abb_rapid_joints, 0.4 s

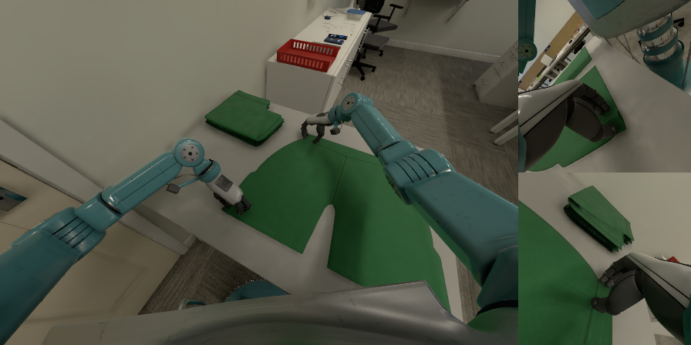R joints 64 23 -32 44 62 -60 -40, 678 -277 16, 0 0 -100, 80 60 0, 33, tips 16 24 124, 21 72 125, 4 73 124. L joints 54 26 -59 96 84 -83 -65, 397 53 15, 0 0 -100, 51 86 0, 28, tips 16 -28 123, 21 -70 124, 4 -72 124. Torso joints 257. Base. Head -6 54. Camera 160 -7 522, 58 -6 -81, -10 -100 0
T_ROB_R: MoveAbsJ [64.1,23.4,-31.8,43.7,61.5,-60.3,-39.9], vmax, fine, tool0;
T_ROB_R: g_MoveTo 33.0;
T_ROB_R: Set_thumb [15.9,24.5,123.7];
T_ROB_R: Set_index [20.9,71.7,124.6];
T_ROB_R: Set_middle [3.8,73.2,124.5];
T_ROB_L: MoveAbsJ [53.7,26.1,-58.6,96.2,83.7,-83.2,-64.7], vmax, fine, tool0;
T_ROB_L: g_MoveTo 28.2;
T_ROB_L: Set_thumb [15.7,-27.9,122.8];
T_ROB_L: Set_index [21.0,-70.0,124.3];
T_ROB_L: Set_middle [4.1,-72.1,124.2];
Set_torso [257.4];
Set_base [0.0,0.0,0.0];
Set_head [-5.7,54.3];

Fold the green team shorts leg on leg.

T_ROB_R: MoveAbsJ [63.3,24.0,-31.7,45.0,61.6,-60.5,-39.5], vmax, fine, tool0;
T_ROB_R: g_MoveTo 0.0;
T_ROB_R: Set_thumb [17.7,51.1,115.9];
T_ROB_R: Set_index [20.4,52.6,120.1];
T_ROB_R: Set_middle [4.2,60.4,121.6];
T_ROB_L: MoveAbsJ [53.6,25.8,-58.9,96.4,83.2,-83.0,-64.2], vmax, fine, tool0;
T_ROB_L: g_MoveTo 0.0;
T_ROB_L: Set_thumb [17.4,-47.6,118.0];
T_ROB_L: Set_index [20.4,-53.6,121.1];
T_ROB_L: Set_middle [4.1,-61.6,121.7];
Set_base [0.0,0.3,0.0];
